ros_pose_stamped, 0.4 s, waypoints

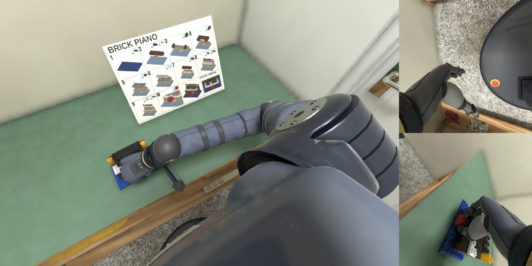R 402 -50 832, 43 -9 -90, 19 98 -1, 14, tips 15 27 124, 15 67 125, 7 45 63, -10 42 56, -22 41 51. L 32 271 460, -72 -21 -66, -53 -44 72, 96, tips 15 12 123, 21 -106 124, 4 -106 125, -13 -107 122, -28 -104 102. Base. Head -43 58. Camera 100 -47 1436, 39 -36 -85, -69 -73 0
right_pose: {position: {x: 0.4024, y: -0.0503, z: 0.8323}, orientation: {x: 0.090, y: 0.970, z: -0.026, w: 0.223}}
right_gripper: {position: 0.0138}
right_thumb: {thumb_x: 0.0149, thumb_y: 0.0269, thumb_z: 0.1238}
right_index: {index_x: 0.0148, index_y: 0.0665, index_z: 0.1247}
right_middle: {middle_x: 0.0066, middle_y: 0.0449, middle_z: 0.0629}
right_ring: {ring_x: -0.0103, ring_y: 0.0421, ring_z: 0.0563}
right_little: {little_x: -0.0216, little_y: 0.0412, little_z: 0.0512}
left_pose: {position: {x: 0.0317, y: 0.2711, z: 0.4599}, orientation: {x: 0.798, y: -0.440, z: -0.293, w: 0.290}}
left_gripper: {position: 0.0960}
left_thumb: {thumb_x: 0.0151, thumb_y: 0.0120, thumb_z: 0.1231}
left_index: {index_x: 0.0211, index_y: -0.1057, index_z: 0.1242}
left_middle: {middle_x: 0.0040, middle_y: -0.1062, middle_z: 0.1253}
left_ring: {ring_x: -0.0125, ring_y: -0.1069, ring_z: 0.1215}
left_little: {little_x: -0.0281, little_y: -0.1044, little_z: 0.1022}
base: {forward: 0.0000, left: 0.0000, turn_left: 0.000}
head: {pan: -0.758, tilt: 1.012}

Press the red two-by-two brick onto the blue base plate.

right_pose: {position: {x: 0.4026, y: -0.0517, z: 0.8223}, orientation: {x: 0.089, y: 0.971, z: -0.026, w: 0.222}}
right_gripper: {position: 0.0000}
right_thumb: {thumb_x: 0.0200, thumb_y: 0.0644, thumb_z: 0.1077}
right_index: {index_x: 0.0223, index_y: 0.0304, index_z: 0.1077}
right_middle: {middle_x: 0.0066, middle_y: 0.0441, middle_z: 0.0635}
right_ring: {ring_x: -0.0105, ring_y: 0.0423, ring_z: 0.0561}
right_little: {little_x: -0.0212, little_y: 0.0412, little_z: 0.0511}
left_pose: {position: {x: 0.0318, y: 0.2710, z: 0.4599}, orientation: {x: 0.798, y: -0.440, z: -0.293, w: 0.290}}
